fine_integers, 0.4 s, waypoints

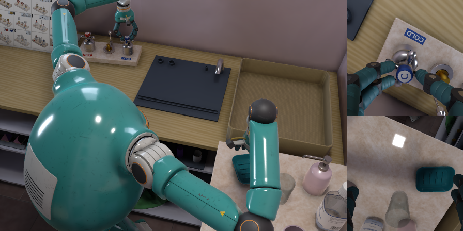R 303 -382 254, 0 1 -100, 50 87 0, 126, tips 0 -75 146, 12 74 147, -12 74 147. L 508 551 130, 0 0 -100, -91 41 -1, 28, tips 0 23 146, 12 -22 146, -12 -22 147. Base. Camera -314 -738 1187, 45 51 -73, 76 -65 1
30272,-38244,25399,-8113,-30316,-84,12610,0,-7493,14557,1152,7367,14672,-1152,7368,14672,50775,55143,12987,-17014,26398,-91,2762,0,2300,14583,1151,-2185,14624,-1152,-2160,14681,0,0,0

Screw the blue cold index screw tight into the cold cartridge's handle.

30272,-38244,25396,-8113,-30316,-82,12610,0,-7487,14560,1151,7361,14675,-1152,7361,14675,50649,55080,12989,-16968,26426,-87,1216,0,1357,14586,1151,-1419,14701,-1152,-1274,14688,4,2,-1
